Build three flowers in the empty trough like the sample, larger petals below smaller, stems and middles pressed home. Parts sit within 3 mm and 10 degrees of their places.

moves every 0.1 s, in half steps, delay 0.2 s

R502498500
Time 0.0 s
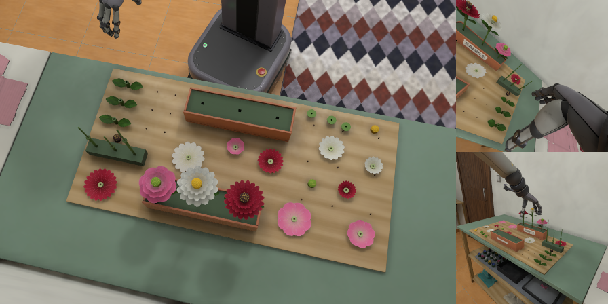C571 R438689398500600500451500413080t513490603i518589604m503590605r489590602e450617488

hold
Ri501500500r500491501
Rm501500500r500464495
Ri502500500m502500500r502447472
Rr502458456
Rr502482465
Rr501497483
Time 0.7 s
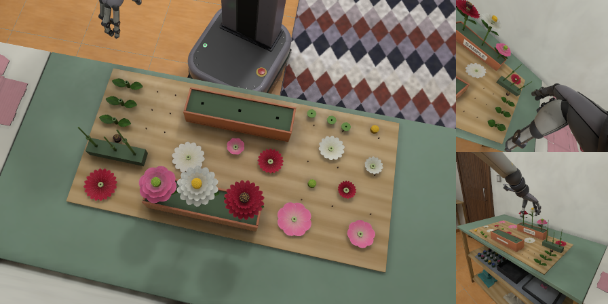C571 R438689398500600500451500413080t513490603i519589604m504590605r489551595e450617488

Rr500499494
Rr500500495
B503503505
B511510519
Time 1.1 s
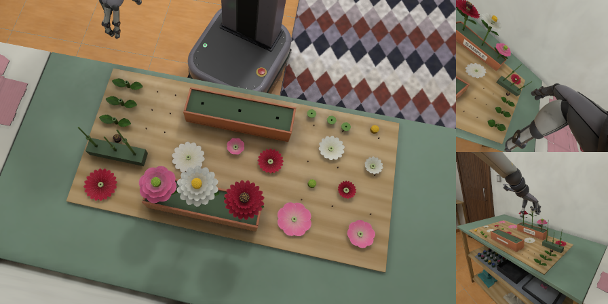C571 R438689398500600500451500413080t513489603i520589604m505590605r492533559e450617488

B522519537
B530527552
B535533561
B536535563
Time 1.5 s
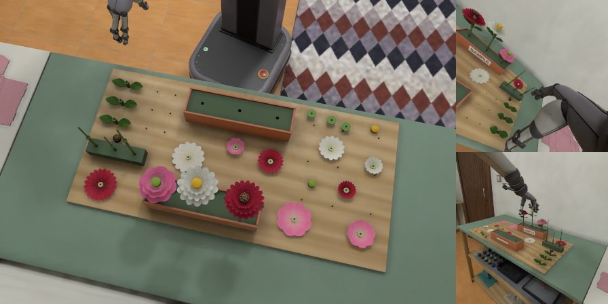C571 R445688390500600499456499410080t513489603i520589604m505590605r492533555e453617480

B533533558
B526526546
R510494514 B517517530
hold
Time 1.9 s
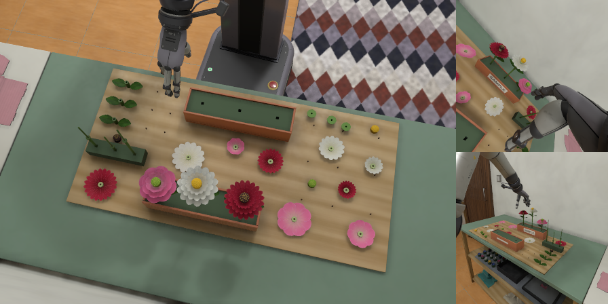C571 R474689359501600501473501404080t513489603i520589604m505590605r492533555e467616452

hold
hold
hold
hold
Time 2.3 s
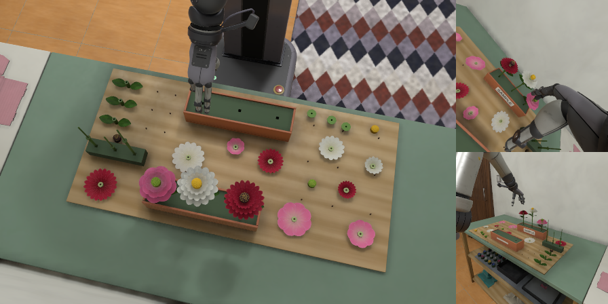C571 R485689352500600500478500402080t513489603i520589604m505590605r492533555e473615445

hold
hold
hold
R487490502500498500500t500505501i500492501m500495500
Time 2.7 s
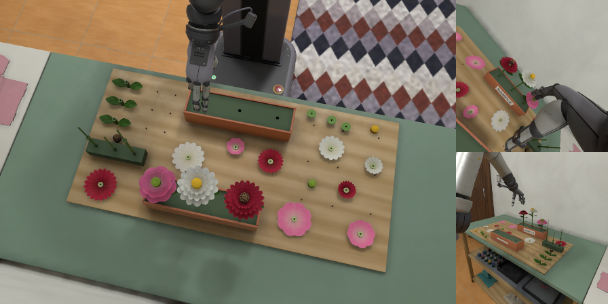C571 R485689353500600500478500402080t513489603i520589604m505590605r492533555e473616445

R472480497500496500500t500512501i500485501m500488500
R443484491500494500500t500512501i500487500m500488500
R415496486500490500500t500512500i500489500m500488500
R391514483500488500500t500512500i500488500m500488500
